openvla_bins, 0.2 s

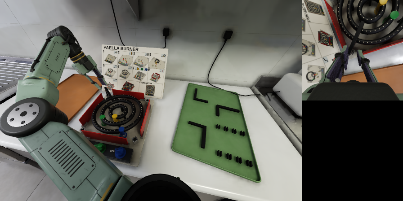R -276 -88 612, 36 69 63, -52 71 -48, 25. Base. Head 11 43. Camera 488, 0 -73 -68

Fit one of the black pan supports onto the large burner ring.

136 128 128 135 133 179 52 128 128 128 128 128
